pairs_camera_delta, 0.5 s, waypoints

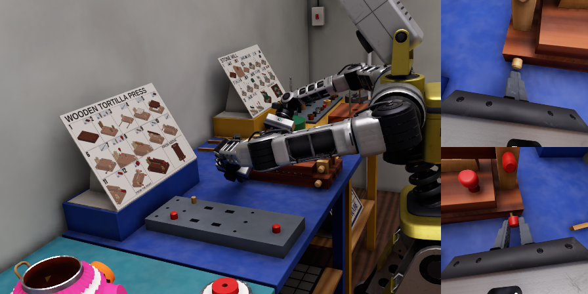R 189 -4 1774, -43 86 -27, -87 -32 38, 19. L 69 107 1569, 25 45 86, 88 27 -40, 0. Base. Camera 643, -9 -94 -33

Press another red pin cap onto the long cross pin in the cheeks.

R: position x=+1 y=+19 z=+6 rotation rx=+0.1 ry=+0.0 rz=+0.0 grip=-19 | L: position x=+1 y=-3 z=+4 | base forward=+0 left=+0 turn_left=+0.0
